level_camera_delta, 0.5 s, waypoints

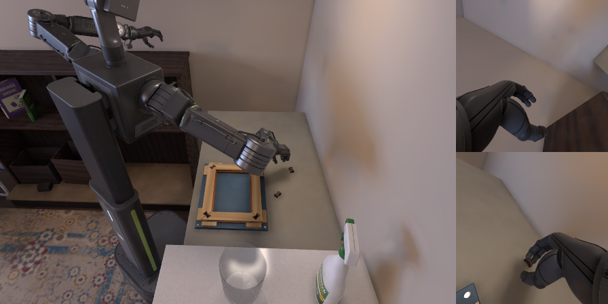R 222 826 871, 7 100 4, 91 -8 40, 22, tips 13 22 104, 20 56 105, 5 57 106, -8 34 55, -18 33 50. L -374 501 1419, 41 78 48, -81 55 -21, 45, tips 12 -10 104, 20 -68 105, 5 -68 105, -9 -33 56, -18 -33 50. Base. Camera 881, -1 66 75, 100 1 0

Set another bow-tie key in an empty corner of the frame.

R563528500497530509499t500501500i500499500m500500500r500500500l500500500 L500500500500500500500t500500500i500500500m500500500r500500500l500500500 B500500500
